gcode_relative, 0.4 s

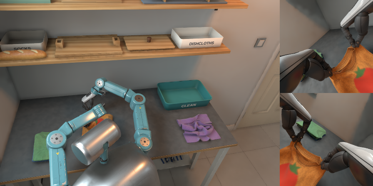R 655 -221 894, -15 9 -98, 51 86 0, 0, tips 14 39 125, 21 44 124, 3 48 126. L 548 -132 893, 11 -13 -99, -77 -64 0, 0, tips 16 -38 125, 21 -49 125, 5 -48 126. Base. Camera -288 316 1950, 51 -57 -64, -71 -70 7

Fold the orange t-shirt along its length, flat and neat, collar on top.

T1 G91 G1 X-0.7 Y-6.7 Z27.6 A0.0 B0.0 C0.0 S0.4
T2 G91 G1 X-1.6 Y-6.7 Z27.7
